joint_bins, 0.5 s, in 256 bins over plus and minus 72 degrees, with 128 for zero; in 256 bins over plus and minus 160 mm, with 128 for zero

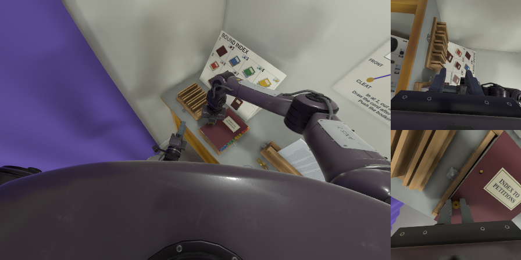R joints 61 13 -90 61 -70 -21 -39, 496 -53 57, 0 0 -100, -10 -99 0, 17. L joints -16 23 -50 90 44 17 -69, 431 87 113, 98 -21 -5, 5 -1 100, 40. Torso joints 835. Base. Camera 116 5 763, 42 3 -91, 8 -100 0

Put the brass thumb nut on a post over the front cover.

116 127 152 124 121 109 223 1 128 128 128 128 128 128 128 93 128 128 128 128
